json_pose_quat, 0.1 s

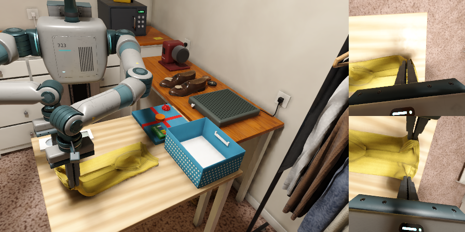R 578 -110 93, 11 -2 -99, 25 -97 5, 2. L 715 -71 93, -2 -4 -100, 26 -97 4, 5. Base. Camera 1313 -32 765, -74 37 -56, 37 92 12
{"right": {"position": [0.578, -0.110, 0.093], "rotation": [0.020, 0.990, 0.129, 0.055], "gripper": 0.002}, "left": {"position": [0.715, -0.071, 0.093], "rotation": [0.021, 0.991, 0.131, -0.011], "gripper": 0.005}, "base": [0.000, 0.000, 0.000]}

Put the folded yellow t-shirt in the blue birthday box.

{"right": {"position": [0.573, -0.088, 0.111], "rotation": [0.024, 0.990, 0.129, 0.053], "gripper": 0.000}, "left": {"position": [0.710, -0.049, 0.112], "rotation": [0.027, 0.991, 0.130, -0.015], "gripper": 0.006}}
